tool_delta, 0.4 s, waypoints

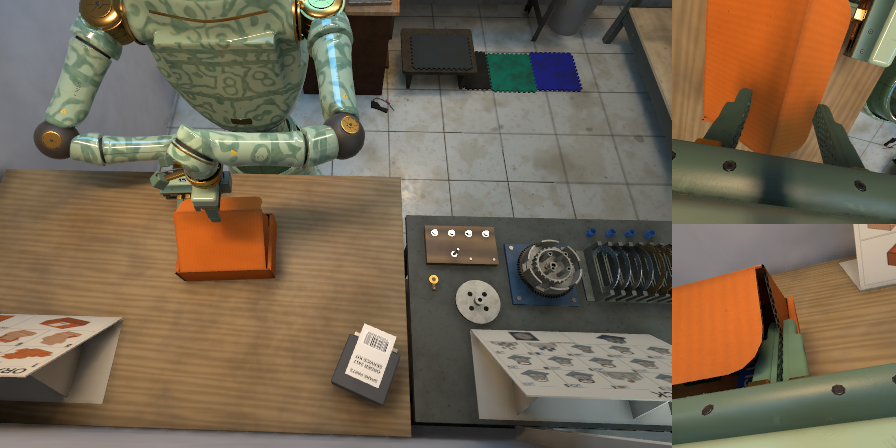R -386 891 405, 3 15 -99, -100 1 -3, 2. L -275 791 409, -10 99 0, -4 0 100, 60. Base. Camera 984, -1 91 41, 100 1 0

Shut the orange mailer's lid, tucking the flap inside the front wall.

R499500501500499500498 L496502536500500500500 B500500500
